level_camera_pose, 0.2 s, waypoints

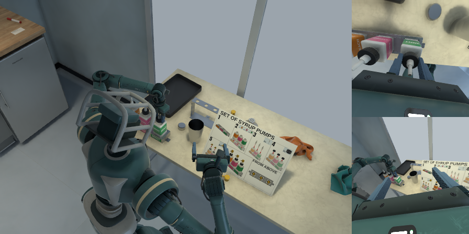R 147 976 737, 2 23 97, 100 3 -3, 110. L -72 1268 1148, 0 100 0, 74 0 -67, 39. Base. Camera 1420, 1 74 68, 100 -1 0
R537744434502523597600503497110 L482817537500600500574500433039 B500500500

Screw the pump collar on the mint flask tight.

L482817537500600500576500435033
